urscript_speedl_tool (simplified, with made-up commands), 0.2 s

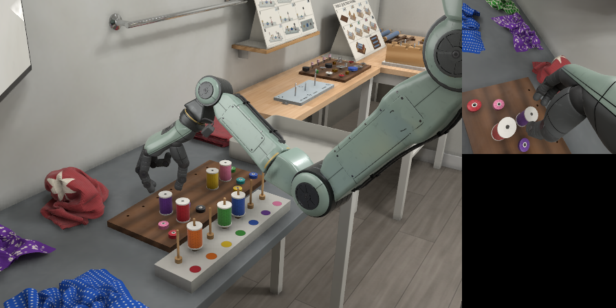R -158 605 1151, 0 100 0, -100 0 0, 45, tips 19 24 149, 31 88 150, 8 88 150, -13 49 80. Base. Camera 701, 0 41 91, 100 -1 0

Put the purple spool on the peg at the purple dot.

speedl(in_tool([-0.003, 0.001, -0.001, -0.01, 0.00, -0.02]), a=5)
rq_move(155)
set_thumb([0.000, 0.000, 0.000])
set_index([0.000, 0.000, 0.000])
set_middle([0.000, 0.000, 0.000])
set_ring([0.000, 0.000, 0.000])
set_base([0.000, 0.000, 0.00])
